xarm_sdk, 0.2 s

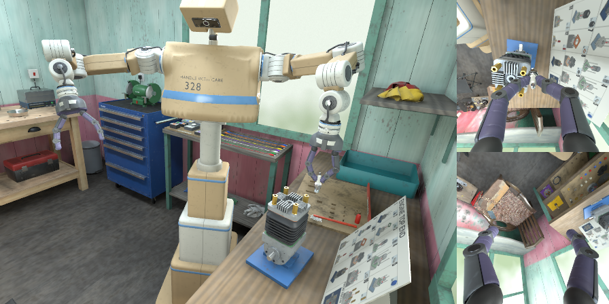R 405 -372 1211, 30 33 -89, -35 91 22, 120, tips 0 -68 146, 0 68 147. L 415 410 1168, 0 0 -100, 40 92 0, 4, tips 0 11 146, 0 -10 147. Base. Camera 1174 189 1519, -93 -8 -36, -11 99 6
right.set_servo_cartesian([404.6, -371.9, 1211.2, 166.2, 23.2, -164.2])
right.set_gripper_position(806)
right.move_thumb(0.0, -68.4, 145.9)
right.move_index(0.0, 67.7, 146.9)
left.set_servo_cartesian([415.3, 410.5, 1167.7, 180.0, -0.3, 156.6])
left.set_gripper_position(29)
left.move_thumb(0.0, 11.1, 145.9)
left.move_index(0.0, -9.8, 146.8)
base.move(0.0, 0.0, 0.0)

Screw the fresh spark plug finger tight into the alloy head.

right.set_servo_cartesian([404.7, -371.8, 1211.7, 166.2, 23.3, -164.2])
right.move_index(0.0, 67.4, 147.0)
left.set_servo_cartesian([425.6, 371.9, 1169.3, 180.3, 0.0, 166.3])
left.set_gripper_position(0)
left.move_thumb(0.0, -1.6, 140.1)
left.move_index(0.0, 10.0, 137.2)
base.move(0.1, 0.0, 0.0)
